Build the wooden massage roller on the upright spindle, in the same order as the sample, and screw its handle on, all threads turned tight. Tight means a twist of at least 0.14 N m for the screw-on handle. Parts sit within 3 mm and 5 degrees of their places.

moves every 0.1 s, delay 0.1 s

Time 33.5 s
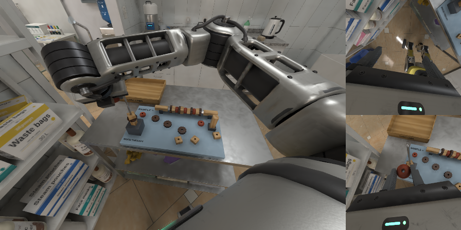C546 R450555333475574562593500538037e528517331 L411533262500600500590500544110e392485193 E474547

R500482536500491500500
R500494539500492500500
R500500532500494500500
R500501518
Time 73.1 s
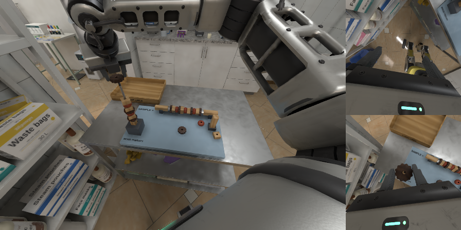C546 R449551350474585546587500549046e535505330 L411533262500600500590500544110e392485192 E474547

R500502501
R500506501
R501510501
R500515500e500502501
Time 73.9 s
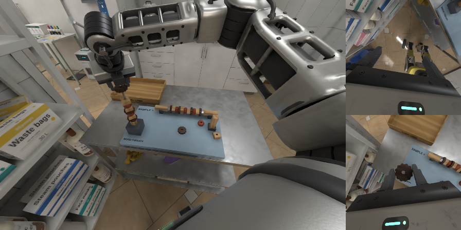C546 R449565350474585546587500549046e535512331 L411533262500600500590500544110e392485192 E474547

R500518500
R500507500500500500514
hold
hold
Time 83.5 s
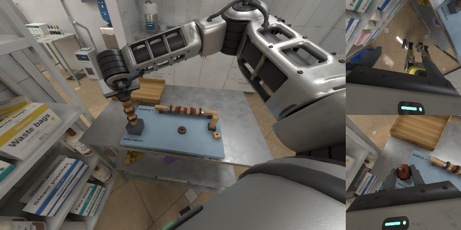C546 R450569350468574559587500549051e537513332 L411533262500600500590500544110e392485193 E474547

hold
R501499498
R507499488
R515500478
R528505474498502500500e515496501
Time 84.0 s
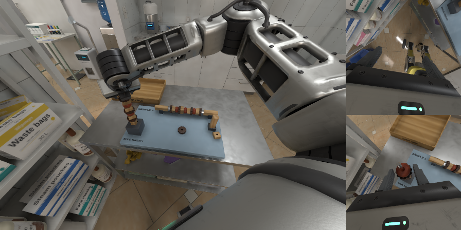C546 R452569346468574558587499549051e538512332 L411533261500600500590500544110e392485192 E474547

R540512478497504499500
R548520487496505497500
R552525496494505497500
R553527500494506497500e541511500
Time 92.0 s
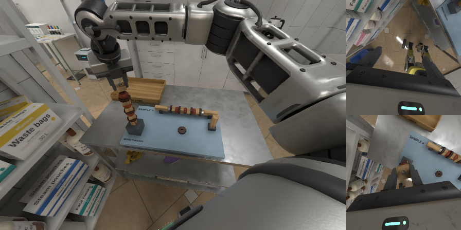C546 R450563350485595527587500549033e530512330 L411533262500600500590500544110e392485193 E474547

R500504500
hold
R500500500
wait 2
R500500500500500500514
hold
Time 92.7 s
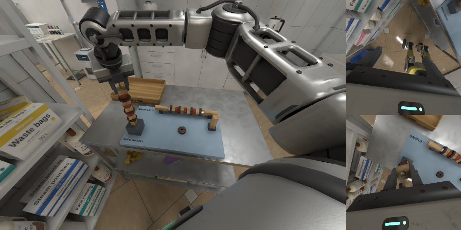C546 R450565350485595527587500549033e530514331 L411533261500600500590500544110e392485193 E474547

hold
hold
R504500494
R510499482
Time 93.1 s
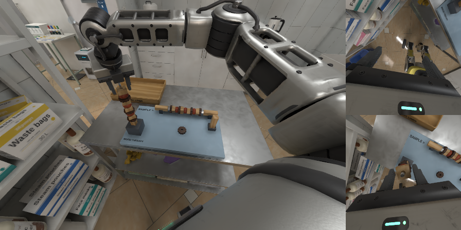C546 R450565350485595527587500549047e530514331 L411533261500600500590500544110e392485193 E474547

R517504472501502500516
R523515465503506501500
R525528466504510502500
R524538470506513503500
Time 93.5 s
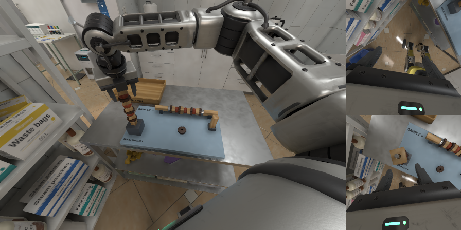C546 R458569337485594531590499544063e537514332 L411533262500600500590500544110e392485193 E474547

R525543477507516502500
R529544483507517502500
R534541493508517502500
R540536505508517502500e512516503
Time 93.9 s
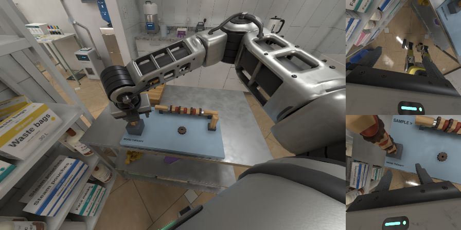C546 R469587328490590543597500522063e539521334 L411533262500600500590500544110e392485193 E474547

R544532515508517501500e519515503
R546528521508517500500e524514503
R547527522508517499500e523514502
R547526523508516499500
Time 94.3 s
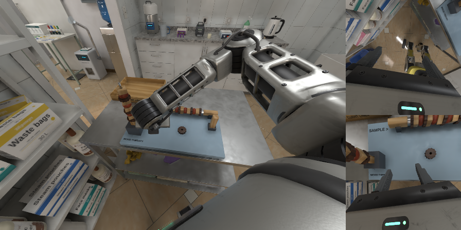C546 R488600335501583555600500497063e548527335 L411533261500600500590500544110e392485192 E474547

R547527522508516499500
R546528522508516498500
R539529518507513498500
R526529512505508499500e506516498
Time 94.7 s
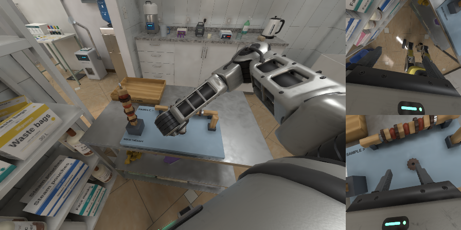C546 R507612344517576562597500474063e557536334 L411533261500600500590500544110e391485192 E474547

R513522506502504499500e499510499
R504510502
R500502500500501500500
R500500500
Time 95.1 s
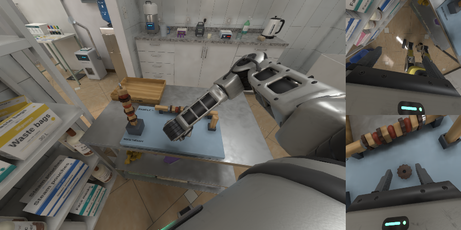C546 R513620346521574563595500469063e557538334 L411533262500600500590500544110e392485192 E474547

R500500500500500500500
R500503501
R499509503500501500500
R500514504
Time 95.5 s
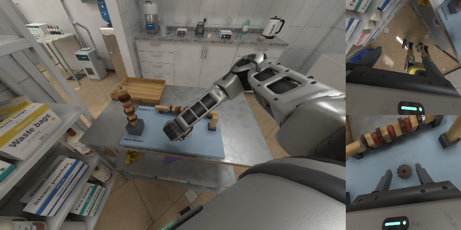C546 R513621347521574564595500468063e556539334 L411533262500600500590500544110e392485193 E474547

R501517504
R501514503
R500508502
R500503501
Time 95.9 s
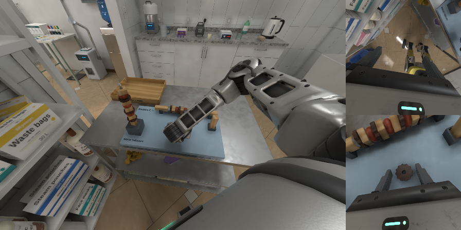C546 R513627348522574563595500468063e555543333 L411533261500600500590500544110e391485192 E474547

hold
R500500500
R500500500500500500472
hold
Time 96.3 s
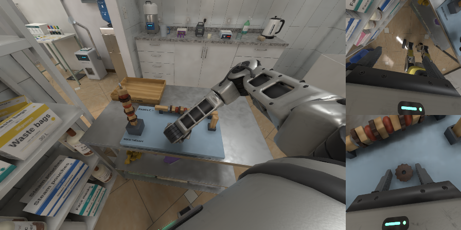C546 R513627349522574563595500468061e555543333 L411533261500600500590500544110e392485193 E474547

hold
hold
R500498500
R499487500
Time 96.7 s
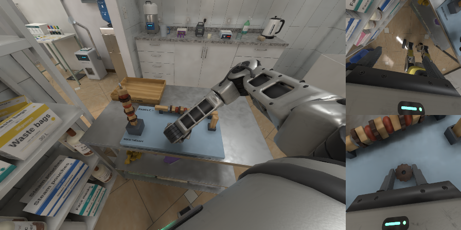C546 R513627349522574563595500468046e555543333 L411533261500600500590500544110e392485193 E474547

R497474500500499500500e504484502
R489462501500495500500e504476503
R481454501500491500500e502470503
R475451501500489500500e499470502
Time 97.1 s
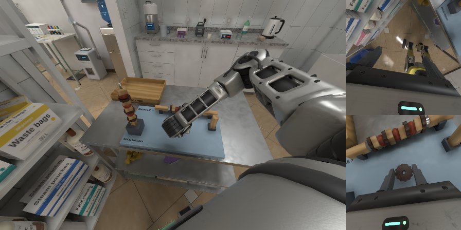C546 R510614349518574564596500473046e557536334 L411533261500600500590500544110e391485193 E474547

R472451501500488500500e496470500
R471452501500487500500
R471453501500486500500
R471453501500486500500
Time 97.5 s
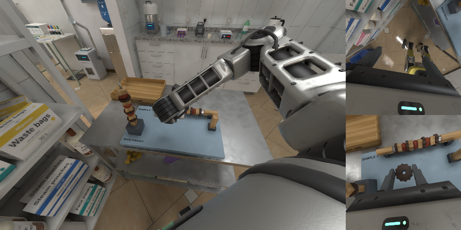C546 R496591349505574567600500493046e556521334 L411533262500600500590500544110e392485193 E474547

R471453501500487500500e498472496
R470453501500487500500e497472495
R470452501500486500500e497474494
R470453500500486500500e497477494
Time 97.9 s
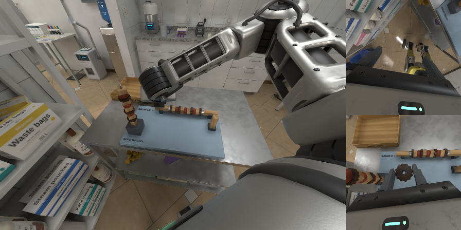C546 R484571349491575566599500513046e555509332 L411533261500600500590500544110e392485193 E474547

R469454501500487500500e495479494
R466458501500487500500e490484495
R462464501500487500500e485486496
R455478501500487500500e476491497
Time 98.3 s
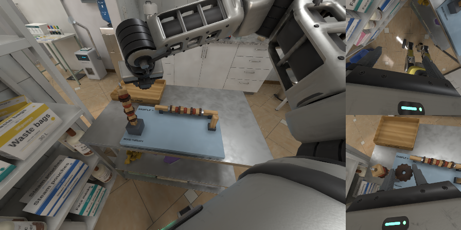C546 R471555349480575564595499530046e553503330 L411533261500600500590500544110e392485193 E474547

R450490501500486501500
R454498501500488501500
R465501501501491501500
R481502500
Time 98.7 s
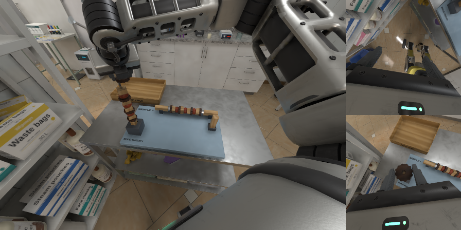C546 R452550350469575559588500547046e541502329 L411533261500600500590500544110e392485192 E474547

R494501500
hold
hold
hold
hold
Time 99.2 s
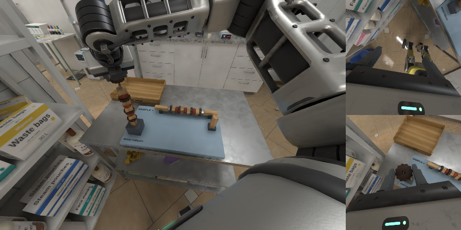C546 R449551350467574559587500549046e538503329 L411533261500600500590500544110e392485193 E474547

hold
R501500500
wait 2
R500500500
R500501500
R500503500
R500506501
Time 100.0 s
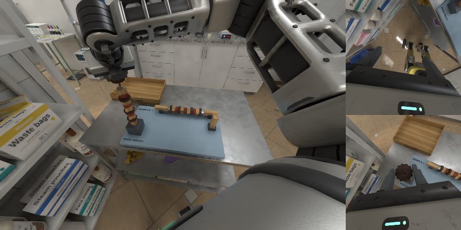C546 R449551350467574559587500549046e538503329 L411533261500600500590500544110e392485193 E474547

R500509501
R500512500
R500515500
R500515500
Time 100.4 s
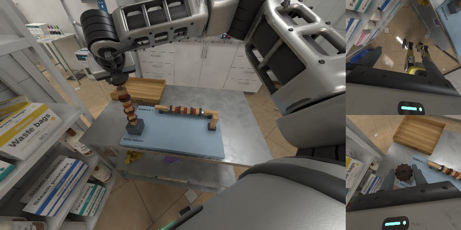C546 R449554350467574559587500549046e538504330 L411533261500600500590500544110e392485193 E474547

R500511500
R500505499500500500514
hold
hold
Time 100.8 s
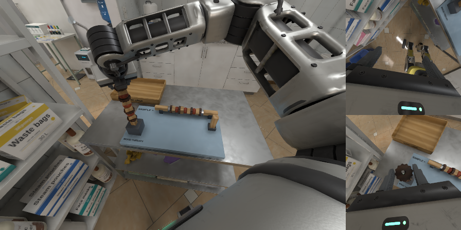C546 R449559350468574559587500549060e537507330 L411533261500600500590500544110e392485192 E474547

hold
R501500498
R506499489
R514499478500499500486e509493499
R522504468498497499500e515493500
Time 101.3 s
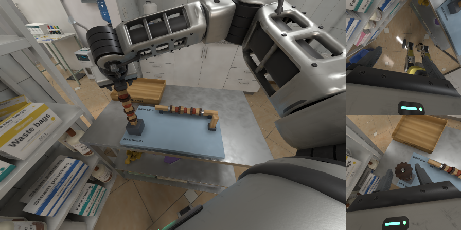C546 R450559348468574559587500549060e538506330 L411533261500600500590500544110e392485192 E474547

R530512465495494497500e522497501
R538520475493490495500
R546524489491487494500
R550525501490486493500
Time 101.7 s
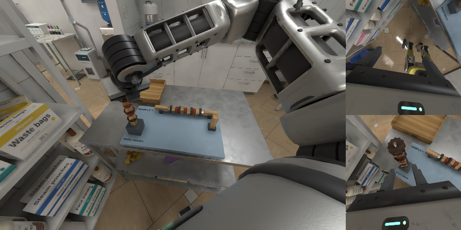C546 R463563336465578552583500556046e548505331 L411533262500600500590500544110e392485193 E474547

R551523507491486492500
R551522509492487492500
R551522510492487492500e553514484
R552522511493487492500e546514481
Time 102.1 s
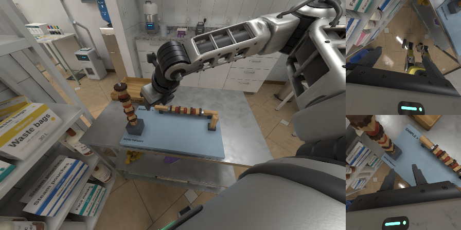C546 R487574338466589532568500573046e579514327 L411533261500600500590500544110e392485192 E474547

R552521511494487491500e541513480
R552522510494486491500e537513479
R552521510494486490500
R552522511494486490500
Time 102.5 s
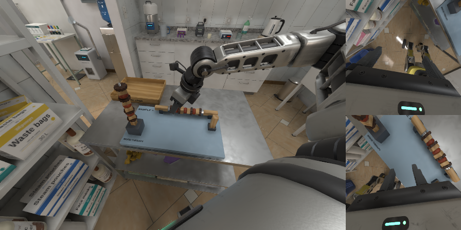C546 R509584342473595517553500585046e595520318 L411533262500600500590500544110e392485192 E474547

R552522511495486490500
R553522511496486490500
R553521510497486489500
R553521511497487489500
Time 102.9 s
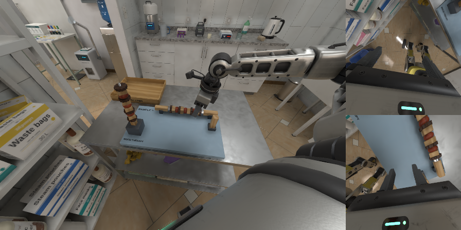C546 R531593347484599505535500594046e604525311 L411533261500600500590500544110e391485193 E474547

R551521510497487489500
R544518509498489491500
R533513507499491493500
R518507504500495496500
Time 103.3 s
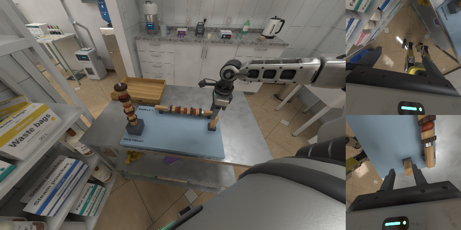C546 R551601351498600500518500598046e607528307 L411533261500600500590500544110e391485192 E474547

hold
R500500501
hold
R500501500
R499508501
